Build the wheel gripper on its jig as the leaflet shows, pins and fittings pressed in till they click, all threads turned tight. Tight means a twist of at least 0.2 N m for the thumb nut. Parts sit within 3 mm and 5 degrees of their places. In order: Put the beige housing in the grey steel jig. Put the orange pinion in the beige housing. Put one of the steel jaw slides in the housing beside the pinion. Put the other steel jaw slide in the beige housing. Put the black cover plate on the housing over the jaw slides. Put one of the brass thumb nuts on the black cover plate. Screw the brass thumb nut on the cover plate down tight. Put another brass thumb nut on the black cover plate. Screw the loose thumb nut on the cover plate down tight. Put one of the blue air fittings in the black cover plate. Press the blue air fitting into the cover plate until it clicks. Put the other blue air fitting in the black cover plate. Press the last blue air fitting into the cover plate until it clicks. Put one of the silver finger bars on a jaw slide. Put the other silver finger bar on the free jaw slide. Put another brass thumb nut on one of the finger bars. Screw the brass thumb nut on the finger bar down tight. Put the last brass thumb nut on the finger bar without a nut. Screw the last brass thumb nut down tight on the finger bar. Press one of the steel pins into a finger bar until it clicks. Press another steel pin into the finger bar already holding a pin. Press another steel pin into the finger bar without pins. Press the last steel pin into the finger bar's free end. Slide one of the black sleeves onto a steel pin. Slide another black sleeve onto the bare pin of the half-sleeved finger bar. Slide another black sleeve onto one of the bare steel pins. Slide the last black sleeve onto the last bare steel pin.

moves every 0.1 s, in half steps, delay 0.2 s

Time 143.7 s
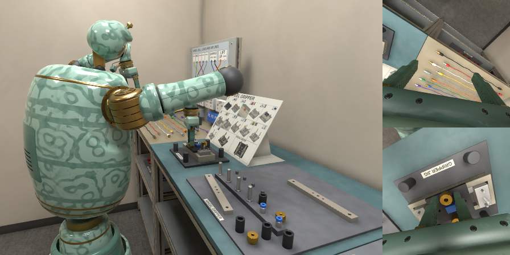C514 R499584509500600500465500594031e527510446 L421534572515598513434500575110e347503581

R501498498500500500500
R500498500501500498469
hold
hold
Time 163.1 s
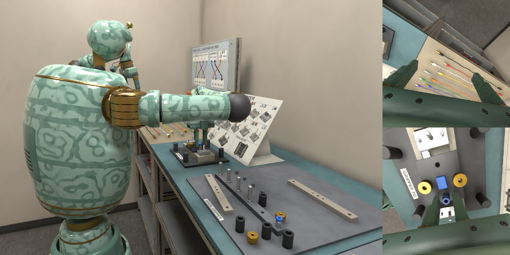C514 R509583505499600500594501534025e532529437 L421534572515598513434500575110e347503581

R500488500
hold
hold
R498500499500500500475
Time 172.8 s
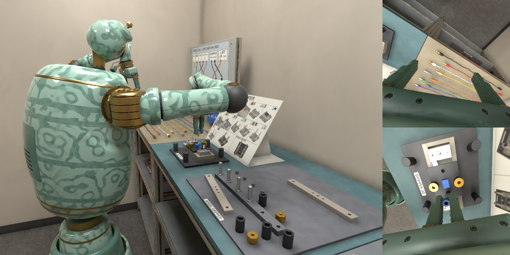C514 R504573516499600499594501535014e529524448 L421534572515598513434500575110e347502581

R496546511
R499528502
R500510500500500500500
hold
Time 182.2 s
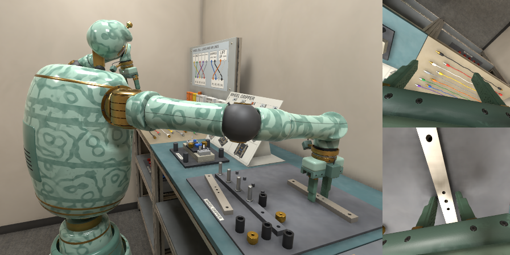C514 R592597414499600499594501533038e526531389 L421534572515598513434500575110e347502581

hold
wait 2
R498476499
R497452501
R486436506501502498500
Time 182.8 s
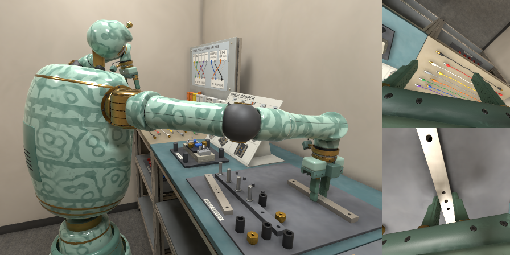C514 R593596414499600499594501533024e526531389 L421534572515598513434500575110e347503581

R471432512500506500500
R445446522500516500500
R421464531500528500500
R404480539499532502500
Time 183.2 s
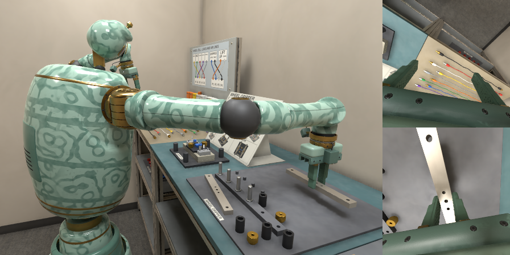C514 R586583417500600499596500528024e523527383 L421534572515598513434500575110e347502581

R399486546501532503500
R403490555501530503500
R408492563501526503500
R416490572501524503500
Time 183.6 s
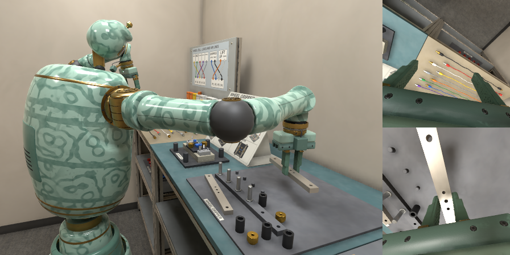C514 R566579427501600499600499505024e517527375 L421534572515598513434500575110e347502581

R423490576499526502500
R431492577500530500500
R438492577502534501500e525490540
R441490580502536501500
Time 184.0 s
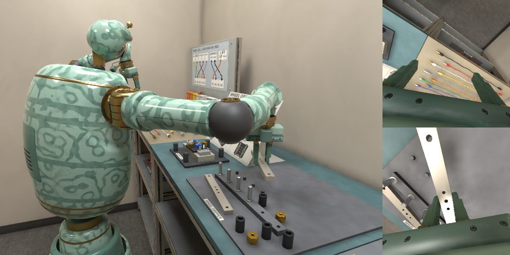C514 R552578441500600499599500488024e520527378 L421534572515598513434500575110e347502581

R439490586502536501500
R440492590499536502500
R441490592499536502500
R442490595502534501500
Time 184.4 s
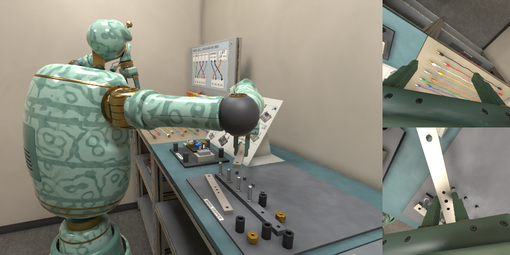C514 R538576461500600499591500459024e527526391 L421534572515598513434500575110e347502581

R444490596502532501500
R446490596500532500500
R446490598500532500500
R444490596502532501500
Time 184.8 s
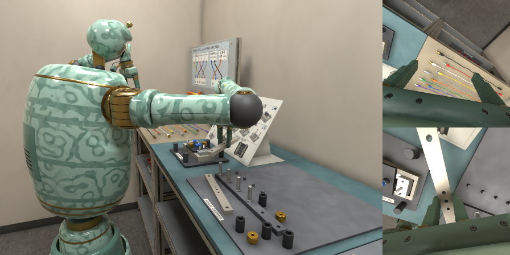C514 R528574479499600499580500440024e533526411 L421534572515598513434500575110e347502581

R444490596503530499500
R444490596503530499500
R446490596502532501500
R446490596502532501500
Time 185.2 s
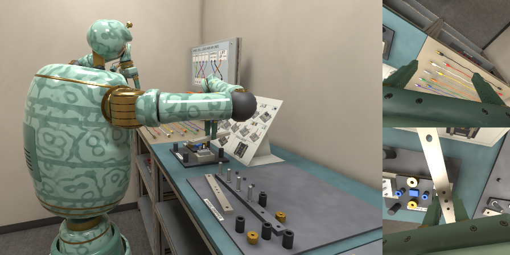C514 R516573500500600499563499423024e532527434 L421534572515598513434500575110e347502581

R447492594502532501500
R451498587503530499500
R457508575503526499500
R472524548500514500500
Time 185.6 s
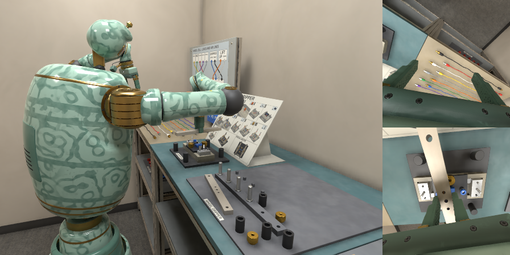C514 R505571520499600499543500410024e526527455 L421534572515598513434500575110e347502581

R489536522
R498526506502500501500
hold
hold
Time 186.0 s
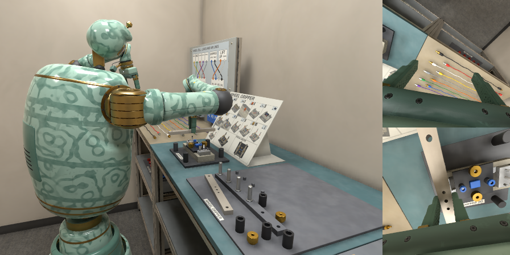C514 R500577529499600499534499406024e522531462 L421534572515598513434500575110e347502581

hold
hold
R499502497
R499506497501502498500
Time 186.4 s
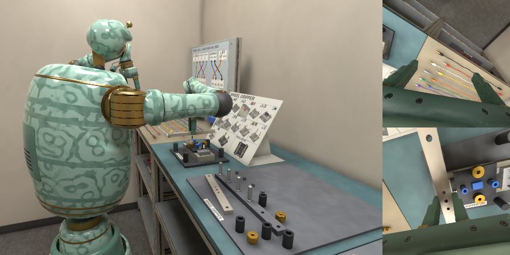C514 R500578529499600500534500406024e523531462 L421534572515598513434500575110e347502581

R499510497
R501508498
R500508500
R500508500
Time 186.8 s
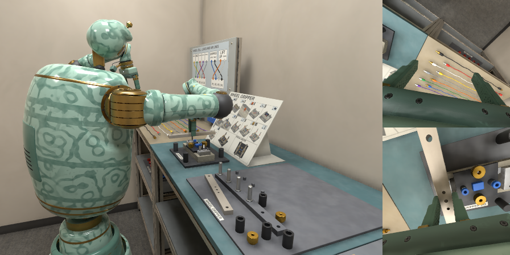C514 R500580529500600500533500406024e523532461 L421534572515598513434500575110e347502581

R498508499
R499508497
R499508497
R500508500
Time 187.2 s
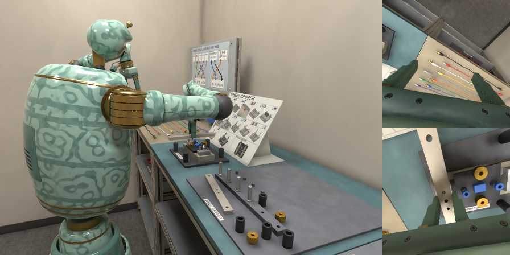C514 R500582529500600500533500406024e523533461 L421534572515598513434500575110e347502581

R500508500
R498508499
R499508497
R498508499
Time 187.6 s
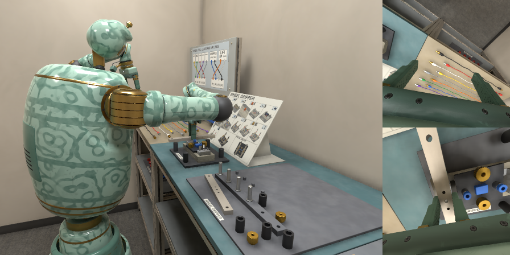C514 R500584529500600500533500406024e523535461 L421534572515598513434500575110e347502581

R500508500
R500508500
hold
R500498500
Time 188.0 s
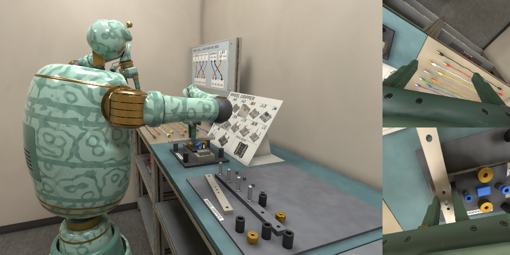C514 R500586529500600500533500406024e522536461 L421534572515598513434500575110e347502581

hold
hold
R499498497
hold
hold
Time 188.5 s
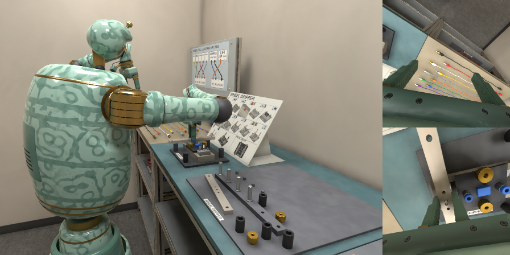C514 R500586529500600500533500406024e522536461 L421534572515598513434500575110e347502581

R500500500500500500510
hold
hold
hold
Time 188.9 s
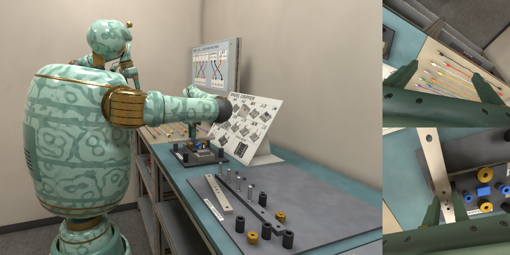C514 R500586529500600500533500406034e522536461 L421534572515598513434500575110e347502581

R499494497
R499474497
R502456494
R509446480501494498500
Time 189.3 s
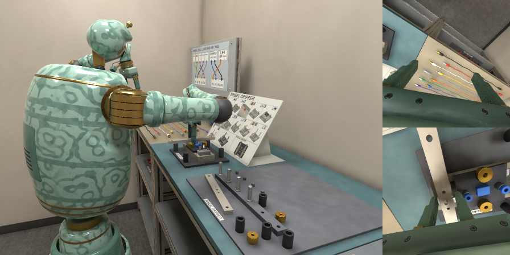C514 R500584529500600500533500406034e523535461 L421534572515598513434500575110e347502581

R515450459503484499500
R525470435503474497500
R533490418504468495500
R535502410506466496500
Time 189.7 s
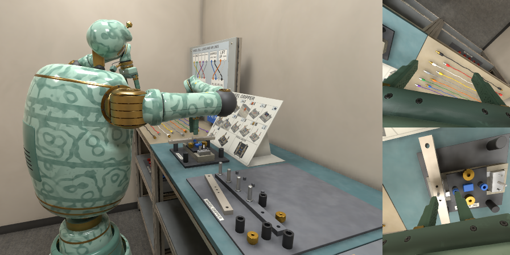C514 R503574521502600502544501410034e527528453 L421534572515598513434500575110e347502581

R536504408506466496500
R536504407504464495500
R536504407504464495500
R534504408506464496500
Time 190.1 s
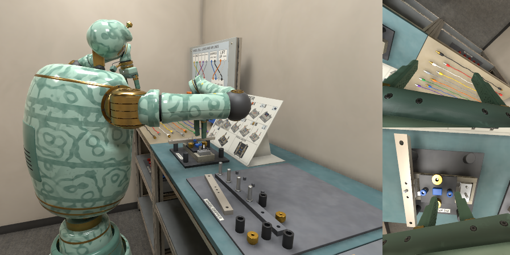C514 R511575502505600508565503424034e533528430 L421534572515598513434500575110e347502581

R534504408506464496500
R532504412506466496500
R529504417504466495500
R526502420504466493500
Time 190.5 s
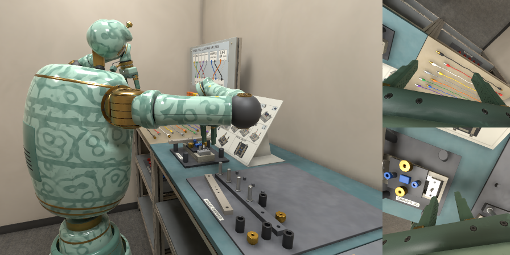C514 R518576482505599514583503444034e531528405 L421534572515598513434500575110e347502581

R521502423506464496503
R517502428506464496500
R516502430506466496500
R515502421505470497500
